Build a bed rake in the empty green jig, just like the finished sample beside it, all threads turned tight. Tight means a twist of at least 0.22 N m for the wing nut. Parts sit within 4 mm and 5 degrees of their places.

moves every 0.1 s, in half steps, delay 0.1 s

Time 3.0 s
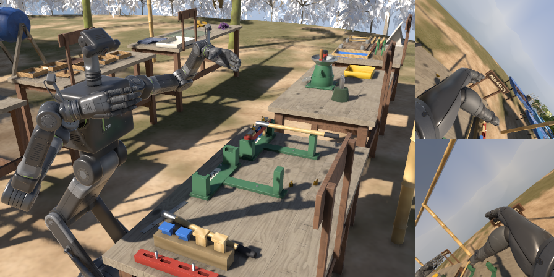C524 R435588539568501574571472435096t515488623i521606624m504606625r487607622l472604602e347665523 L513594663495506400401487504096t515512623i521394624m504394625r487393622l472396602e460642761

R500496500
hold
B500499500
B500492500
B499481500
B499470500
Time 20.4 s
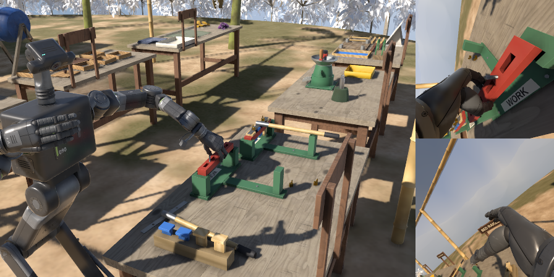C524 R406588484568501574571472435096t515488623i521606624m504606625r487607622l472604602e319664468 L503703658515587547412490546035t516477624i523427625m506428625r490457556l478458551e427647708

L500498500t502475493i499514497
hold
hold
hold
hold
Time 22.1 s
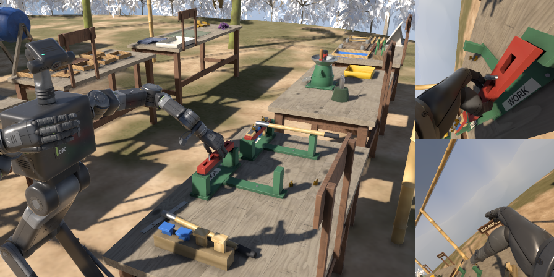C524 R406588484568501574571472435096t515488623i521606624m504606625r487607622l472604602e319664468 L503701658516587547413490548035t515477624i524427625m506428625r490457556l478458551e427645709

L500508500
L500510500
L500510500
L500510500
L499510498
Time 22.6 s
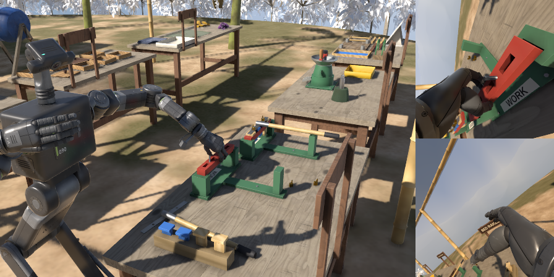C524 R406588484568501574571472435096t515488623i521606624m504606625r487607622l472604602e319664468 L504704658515587547413490548035t515477624i524427625m506428625r490457556l478458551e427646708

L499510498
L500508500
L500506500
hold
L499500498
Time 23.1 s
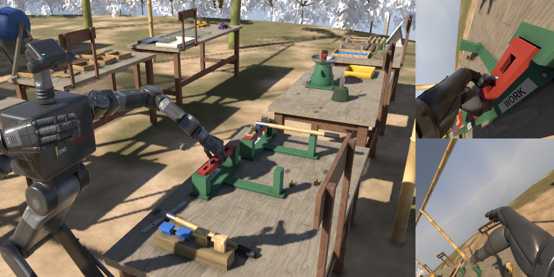C524 R406588484568501574571472435096t515488623i521606624m504606625r487607622l472604602e319664468 L504707658516587547413490547035t515477624i524427625m506428625r490457556l478458551e427647708

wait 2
Lt501483496i499509498m500508498
Lt500496500i500502500m500502500
Lt500501500i500499500m500499500
Lt500501500i500498500m500498500
Lt500501500i500498500m500498500
Lt500502500i500498500m500498500
Lt500506500i500495500m500495500r500501502l500501501
Li500496500m500496500r500500504l500501504
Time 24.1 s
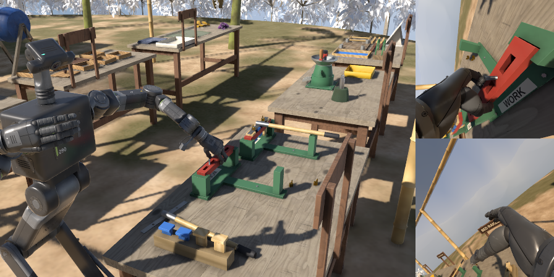C524 R406588484568501574571472435096t515488623i521606624m504606625r487607622l472604602e319664468 L503707658516587547413490548041t515480625i523424626m506425625r490457556l478458551e427647708

Lt500503500i500498500r500501504l500501503
L502494499r500503504l501501505
L500480500r500503504
L500464500r500501505l501501504
L501450502
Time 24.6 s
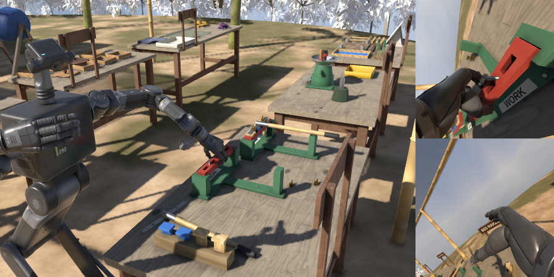C524 R406588484568501574571472435096t515488623i521606624m504606625r487607622l472604602e319664468 L503706658516587547413490548049t515485625i524421626m506421626r490460562l478460557e427647708

L501448502r500500502
L500456500r500500501
L499470498
L500484500
hold
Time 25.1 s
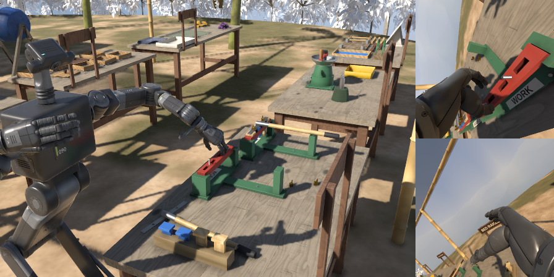C524 R406588484568501574571472435096t515488623i521606624m504606625r487607622l472604602e319664468 L503695658516587547413490548049t515485625i524421626m506421626r490460566l479461559e427644709

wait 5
L502500499
hold
hold
hold
Lt500501500i500499500
Lt500506501i498492501m500510495
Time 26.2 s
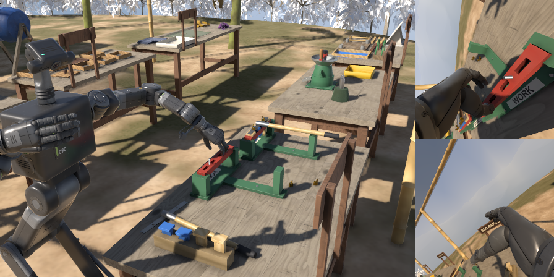C524 R406588484568501574571472435096t515488623i521606624m504606625r487607622l472604602e319664468 L504694658516587547413490548049t515485625i524421626m506421626r490460566l479461559e427644709

Lt500516501i495483501m499526480
Lt500522499i494479499m500532462
Lt501519498i494483497m501521458
hold
hold
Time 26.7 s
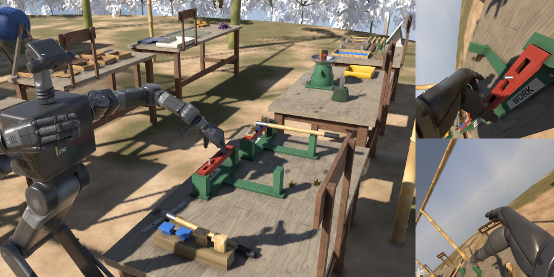C524 R406588484568501574571472435096t515488623i521606624m504606625r487607622l472604602e319664468 L504694658516587547413490548069t515510624i516396624m506456581r490460566l479461559e427644709

Lm500500496
hold
Lt500501500
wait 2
L490498480500508500500t500491501i500504501
L478494456500518497500t500488501i500509501
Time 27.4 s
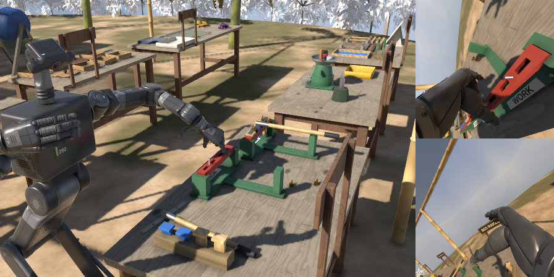C524 R406588484568501574571472435096t515488623i521606624m504606625r487607622l472604602e319664468 L504694658516587547413490548072t515512623i515396624m506456574r490460566l479461559e427644709

L468492429499528496500t500487501i500512501
L461490414499534496500t499487500i499509499
L457488402499538496500t499487500i499509499
L454486399499540496500t500488500i500511500
L452488396496542495500t500495500i500506500
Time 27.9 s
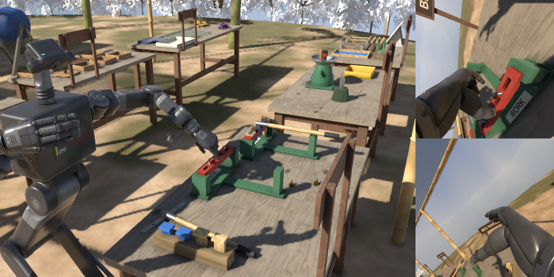C524 R406588484568501574571472435096t515488623i521606624m504606625r487607622l472604602e319664468 L496692640529586542426493567043t515492624i515412625m506456574r490460566l479461559e429647707

L453488397496542495500t500497500i500505500
L454488399496542495500t500498500i500504500
L454488399499542496500t501485498i502516498m500500498r500500498l500500499
L454488399499542496500t500501500i500501500m500501500r500500501l500500501e536524455
L456490398498542494500t500503500i500497500m500500501r500500501l500500501e536522449
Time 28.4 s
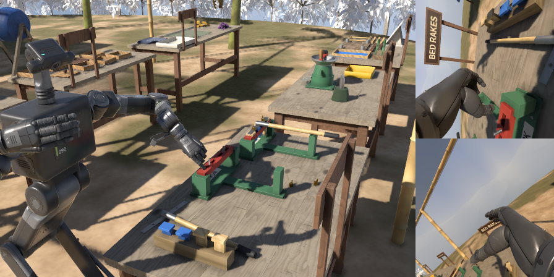C524 R406588484568501574571472435096t515488623i521606624m504606625r487607622l472604602e319664468 L485689613546585526455497589027t515482624i515425625m506456573r490460565l479461559e436654699

L454488399496542495500
L454488399496542495500
L454488399499542496500
L457488399499542496500
L455488400496542495500
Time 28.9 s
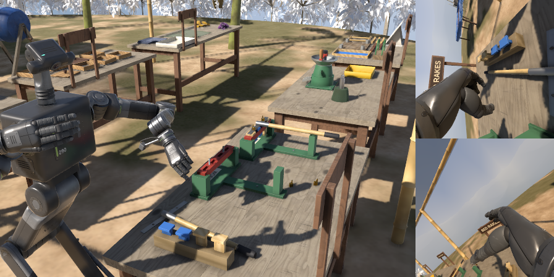C524 R406588484568501574571472435096t515488623i521606624m504606625r487607622l472604602e319664468 L474687586556583506491499600031t515485624i515422625m506456574r490460566l478461560e445660684

L455490400496542495500
L457488402498540494500
L457490402498540494500
L459504405496540495500
L461522414498538497500
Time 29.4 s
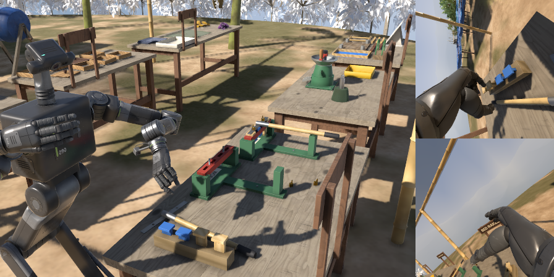C524 R406588484568501574571472435096t515488623i521606624m504606625r487607622l472604602e319664468 L463684559558580484527499596031t515485624i515422625m506456574r490460566l478461560e452663664

L473544440499526498500
L484560467499516498500
L493558488
L497540500e492514506
L500522503
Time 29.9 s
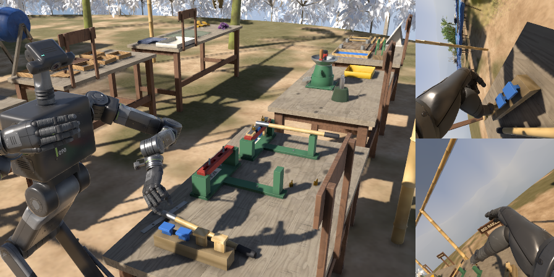C524 R406588484568501574571472435096t515488623i521606624m504606625r487607622l472604602e319664468 L457695544555579472546499589031t515485624i515422625m506456574r490460566l478461560e452669654

L500512503
hold
L501500502
hold
hold
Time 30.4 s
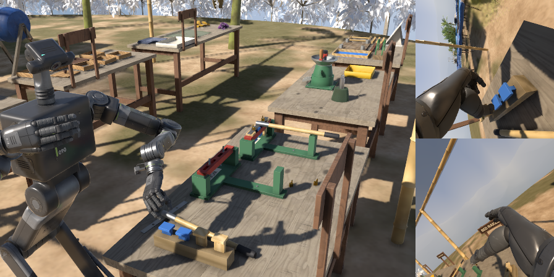C524 R406588484568501574571472435096t515488623i521606624m504606625r487607622l472604602e319664468 L457698544555579472546500589031t515485624i515422625m506456574r490460566l478461560e451670655

hold
L500498503
hold
L498498504
L499498506
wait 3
L498518501
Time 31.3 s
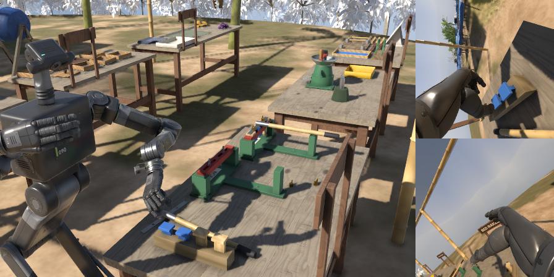C524 R406588484568501574571472435096t515488623i521606624m504606625r487607622l472604602e319664468 L457698545555579472546500589031t515485624i515422625m506456574r490460566l478461560e451670655

L501540502
L500556503
L501556502497502500500t500497500i500502500
L500546503t500495500i500508500
L500534503500500500500t500495500i500509500
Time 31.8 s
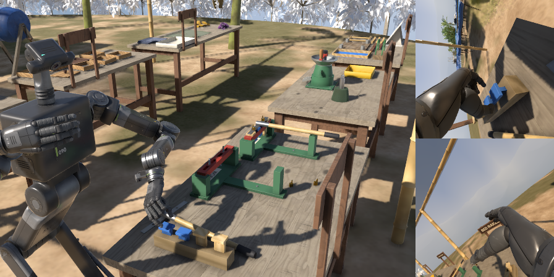C524 R406588484568501574571472435096t515488623i521606624m504606625r487607622l472604602e319664468 L457708544555578471547500588030t515484624i515422625m506456574r490460566l478461560e449675656

L500516503t500496500i500504500
Lt500496500i500503500
L501500502t500497500i500503500l500500499
Lt501491498i501510498m500500497r500500497l500500498
Lt502485497i502516496l501500497
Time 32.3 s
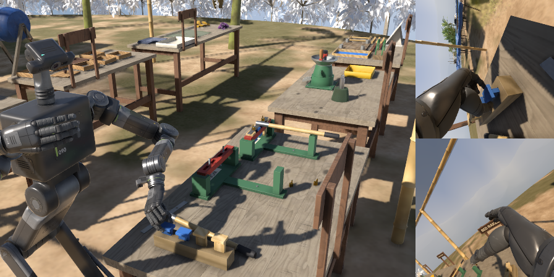C524 R406588484568501574571472435096t515488623i521606624m504606625r487607622l472604602e319664468 L457713544555578471547500588022t515479624i515429625m506456574r490460566l478461559e447676656

Li502516496m500500497r500500497
Lt501483497i502517496m500500497r500500497l501499497
L500488503m500500497r500500497
L500466503t501483496m500500497r500500497l501500498
L501438502m500500497r500500497l500500498
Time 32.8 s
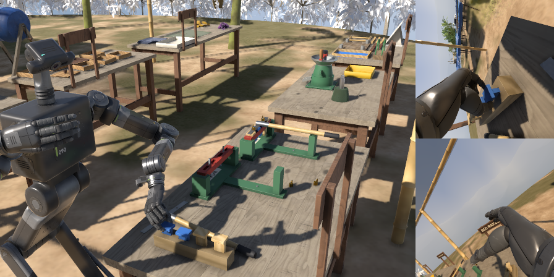C524 R406588484568501574571472435096t515488623i521606624m504606625r487607622l472604602e319664468 L457711545555579471547500588020t515478624i516431625m506456569r490460561l479460555e447676656

L501418502
L504406512500496500500i502517495m500500497r500499498l500500498
L509406528500488500500
L519418551500478500500m500500497r500499498l500499498
L530440571500470500500
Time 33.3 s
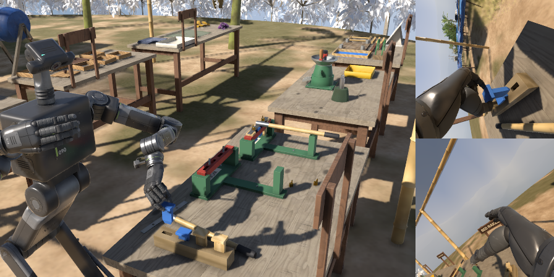C524 R406588484568501574571472435096t515488623i521606624m504606625r487607622l472604602e319664468 L458691548556578474542500591020t515478624i515431625m506456565r490459558l479460552e452668657

L535460584500464500500
L536474589500462500500m500499499r499498499l500499499
L536480586500462500500
L538480587500460500500
L538482587500460500500
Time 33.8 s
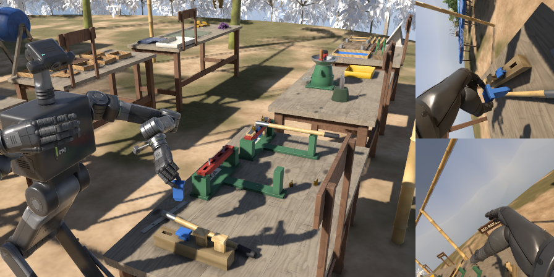C524 R406588484568501574571472435096t515488623i521606624m504606625r487607622l472604602e319664468 L467682570561579493511500599021t515478624i515431625m506455562r490457556l478458551e450663670

L538482587502462499500
L538482587502462499500
L538480587500462500500
L538480587500460500500
L539480589500460500500e480470546
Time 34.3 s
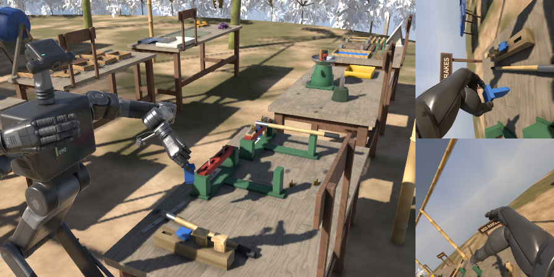C524 R406588484568501574571472435096t515488623i521606624m504606625r487607622l472604602e319664468 L476678593560579513478501597021t515478624i515431625m506455562r490457556l478458550e445658684

L539482586500462500500e479470544
L539482586502462499500e479472542
L539482586503462500500
L540480588500460500500
L540480588500460500500
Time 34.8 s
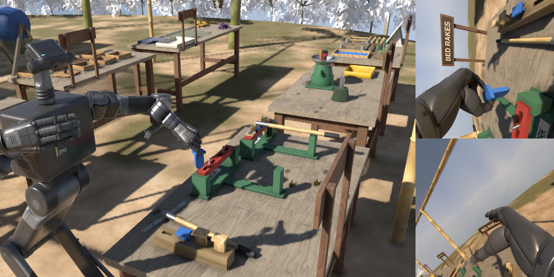C524 R406588484568501574571472435096t515488623i521606624m504606625r487607622l472604602e319664468 L486673616552579533446500584021t515478624i515431625m506455562r490457556l478458550e440651695

L540482588500462500500
L540482588500462500500
L540482588502462499500
L538494582503464500500
L536512576501466502500
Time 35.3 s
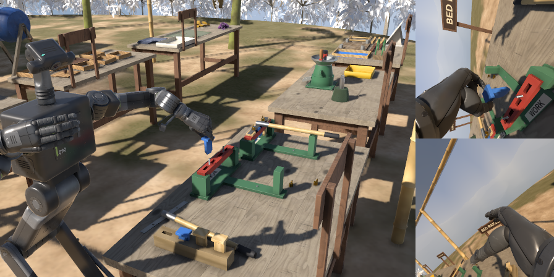C524 R406588484568501574571472435096t515488623i521606624m504606625r487607622l472604602e319664468 L495669639538579549421501561021t515478624i515431625m506455562r490457556l478458550e434646703

L528534562500472500500
L518552539502482499500
L508556519502492499500
L502546506
L501528502
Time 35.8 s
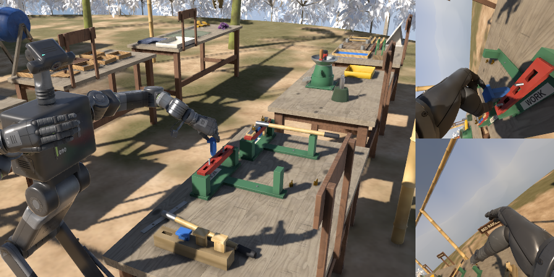C524 R406588484568501574571472435096t515488623i521606624m504606625r487607622l472604602e319664468 L500679650529578555411500547021t515478624i515431625m506455562r490457556l478458550e431646706

L500516500
hold
L499502498
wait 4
L502498499
hold
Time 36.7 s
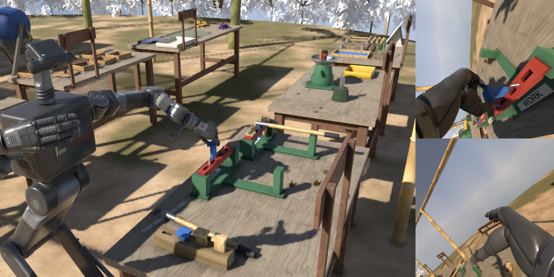C524 R406588484568501574571472435096t515488623i521606624m504606625r487607622l472604602e319664468 L500683650529578555412500547021t515478624i515431625m506455562r490457556l478458550e430647706

L502498499
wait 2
L499508498502500503500
L496516498504498505500
L498520497
L500518500501500502500
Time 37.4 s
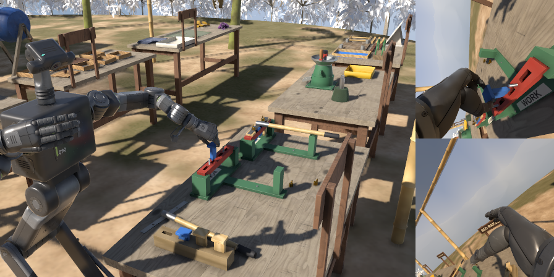C524 R406588484568501574571472435096t515488623i521606624m504606625r487607622l472604602e319664468 L500684650528578556411498546021t515478624i515431625m506455562r490457556l478458550e431648705

L500518500
L498520501
L500530500
L500542500
L500550500e500506497
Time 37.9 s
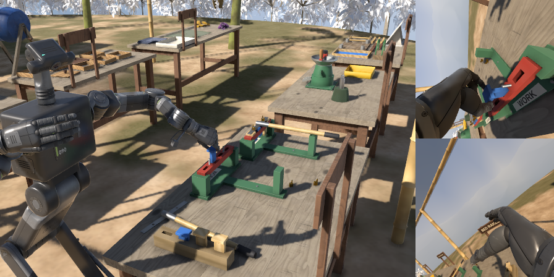C524 R406588484568501574571472435096t515488623i521606624m504606625r487607622l472604602e319664468 L499691650527578557411497546021t515478624i515431625m506455562r490457556l478458550e431650705

L500554500
L500544500
L500532500t501487497i501512497
L500516500t500496499i500504499
Lt500501500i500499500
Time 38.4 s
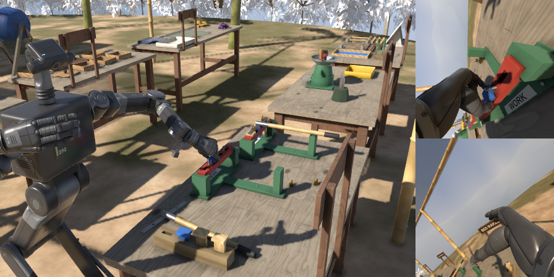C524 R406588484568501574571472435096t515488623i521606624m504606625r487607622l472604602e319664468 L500702650527578556411497546021t515478624i515431625m506455562r490457556l478458550e431652704

hold
L500498500t501502500i501499500
Li500498500
Lt500505500i500494500m500501502r500501501l500501501
Lt500504500i500494500m500501506r500503503l501503503
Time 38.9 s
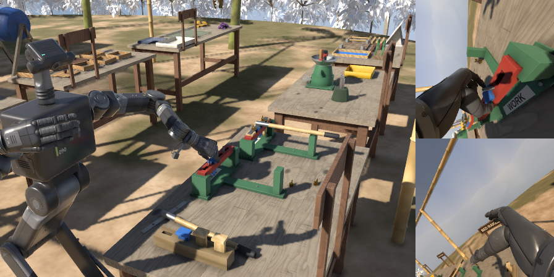C524 R406588484568501574571472435096t515488623i521606624m504606625r487607622l472604602e319664468 L499703650527578556412497546025t515481624i515428625m506455562r490457556l478458550e431652704

Lr500502506l500501504
L500496500m500500506r500501504l501501503
L500478500m500500506r500500503l501500505
L500456497r500500502
L497434487500504500500m500500503r500500502l500500504
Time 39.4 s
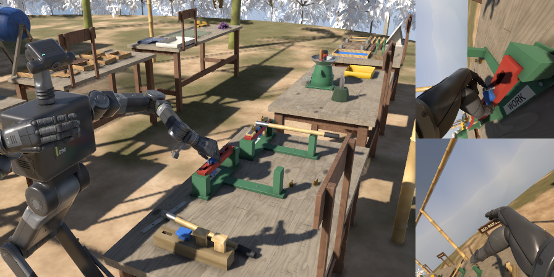C524 R406588484568501574571472435096t515488623i521606624m504606625r487607622l472604602e319664468 L499701650527578556411497546031t515485624i515422625m506456571r490460562l479461556e431652704

L492424471500512500500r500500502l500500502
L484432444500522500500r500500502
L477454422498532501500r500500502
L474476408498538501500
L474490404500538500500
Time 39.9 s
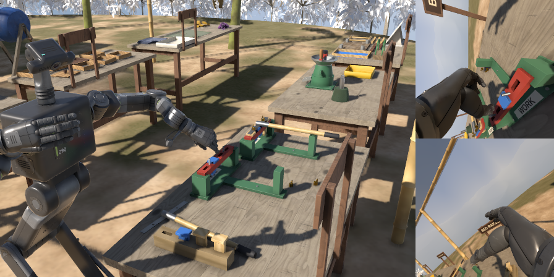C524 R406588484568501574571472435096t515488623i521606624m504606625r487607622l472604602e319664468 L497686639535578552419498558031t515485624i515422625m506456574r490460565l479461559e433650702

L475496406500538500500
L475498406500538500500
L474496408497538500500e525514463
L473496407497538500500e526512462
L473496407497540500500
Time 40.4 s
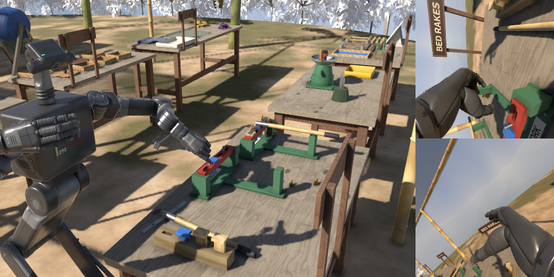C524 R406588484568501574571472435096t515488623i521606624m504606625r487607622l472604602e319664468 L491684614550578537443498582031t515485624i515422625m506456574r490460566l479461559e440656693

L475498406500540500500
L476498407500538500500
L477498409498538501500
L474496408497538500500
L476496410497538500500
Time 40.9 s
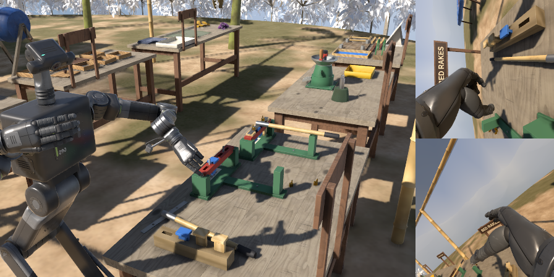C524 R406588484568501574571472435096t515488623i521606624m504606625r487607622l472604602e319664468 L485684589560578518474498597031t515485624i515422625m506456574r490460566l479461559e447660681

L476496410497538500500
L477496409498540501500
L477496409499540498500
L477498409499538498500e517496441
L476496410497538500500
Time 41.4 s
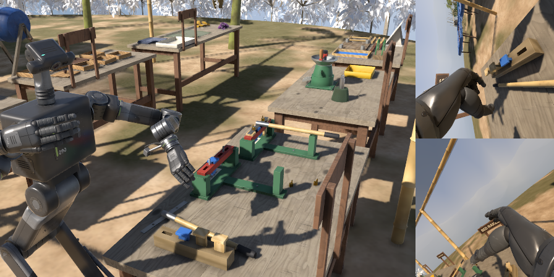C524 R406588484568501574571472435096t515488623i521606624m504606625r487607622l472604602e319664468 L479683565562578496508499600031t515485624i515422625m506456574r490460566l479461559e452662666

L477498409498538501500
L478512413498538501500
L480530419498536501500
L486550443497526500500
L490562467499516498500
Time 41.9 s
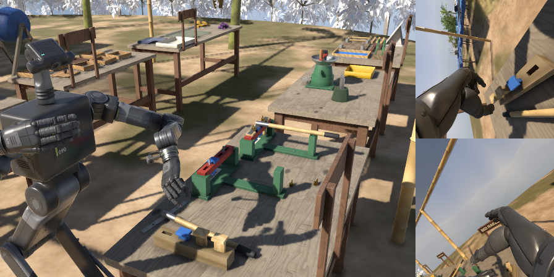C524 R406588484568501574571472435096t515488623i521606624m504606625r487607622l472604602e319664468 L474686541557578476540499592031t515485624i515422625m506456574r490460566l479461559e455662650

L494556489
L496540498
L500522503
L500512503
hold
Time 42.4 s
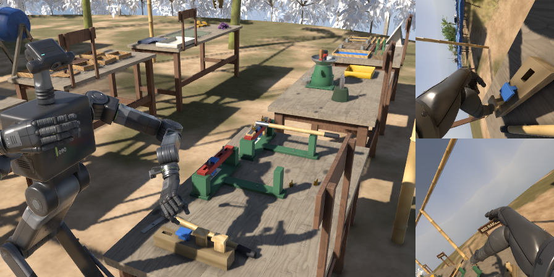C524 R406588484568501574571472435096t515488623i521606624m504606625r487607622l472604602e319664468 L472698536556578472546499589031t515485624i515422625m506456574r490460566l479461559e453667647

hold
hold
L500498503
hold
L499498506
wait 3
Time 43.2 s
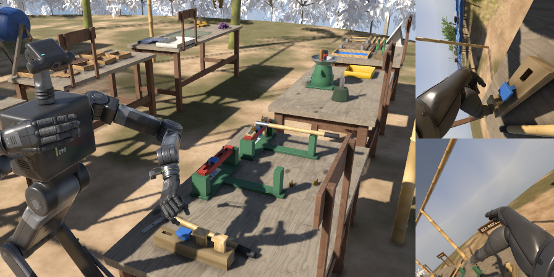C524 R406588484568501574571472435096t515488623i521606624m504606625r487607622l472604602e319664468 L472698536556578472546499589031t515485624i515422625m506456574r490460566l479461559e453668647

L500518503
L498540504
L498556504500502500500
L501556504t500497500i500502500
L501548504t500491500i500508500
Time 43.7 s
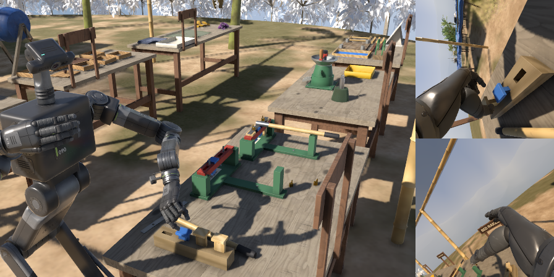C524 R406588484568501574571472435096t515488623i521606624m504606625r487607622l472604602e319664468 L472705536556578471546499589031t515485624i515422625m506456574r490460566l479461559e452671648

L500532503t500497500i500502500
L498516501t500492499i500507499m500500499r500500499l500500499
Lt500498500i500504500m500500501r500500501l501500500
Lt500501500i500501500
Lt501495499i501504499m500501500r500499500
